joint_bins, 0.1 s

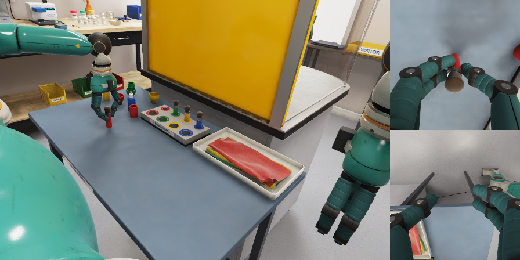R joints 121 96 -62 115 114 -105 -127, 424 -308 190, -1 0 -100, -100 2 1, 49, tips 0 -34 145, 12 33 147, -12 33 147. L joints 88 106 -57 108 -76 85 32, 453 428 60, 0 0 -100, 100 8 0, 10, tips 0 16 146, 12 -8 146, -12 -15 146. Torso joints 343. Base. Camera 79 -309 470, 65 57 -50, 68 -73 7

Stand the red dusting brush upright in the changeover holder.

128 128 128 128 128 128 128 101 128 128 128 128 128 128 128 128 128 130 127 130 126 129 133 128 0 128 128 128 128 128 128 128 128 128 128 128 128 128
